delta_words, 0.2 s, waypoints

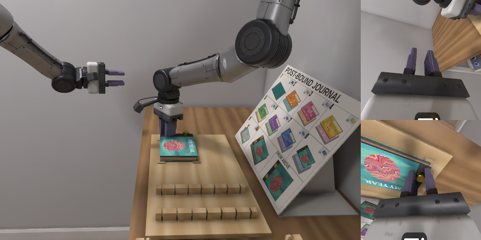R -29 403 892, 0 100 0, -59 0 81, 20. L -192 247 959, 94 6 32, -3 99 -10, 21. Base. Camera 452, 1 38 93, 100 -3 0

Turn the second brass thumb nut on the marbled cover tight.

R right 0 cw 28 close 7 L right 0 B500500500
